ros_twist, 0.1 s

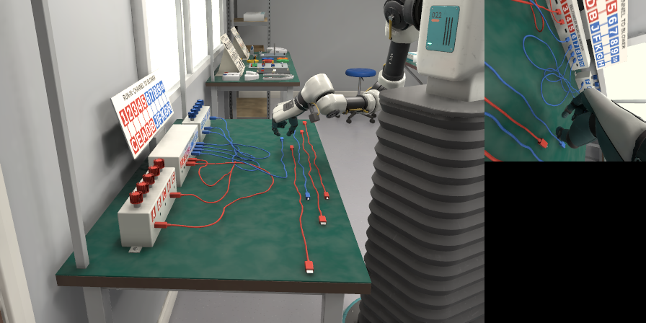R 263 -432 76, -27 -46 -85, 87 -50 0, 10, tips 15 30 124, 15 64 125, 7 44 74, -10 40 66, -21 39 59. Base. Camera 1016 791 507, -41 -84 -35, -90 44 -1

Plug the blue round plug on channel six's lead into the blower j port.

twist: {linear: {x: -0.003, y: -0.005, z: -0.001}, angular: {x: 0.00, y: 0.00, z: 0.00}}
gripper: {position: 0.010}
thumb: {thumb_x: 0.000, thumb_y: 0.000, thumb_z: 0.000}
index: {index_x: 0.000, index_y: 0.000, index_z: 0.000}
middle: {middle_x: 0.000, middle_y: 0.000, middle_z: 0.000}
ring: {ring_x: 0.000, ring_y: 0.000, ring_z: 0.000}
little: {little_x: 0.000, little_y: 0.000, little_z: 0.000}
cmd_vel: {linear: {x: -0.094, y: -0.162}, angular: {z: 0.00}}
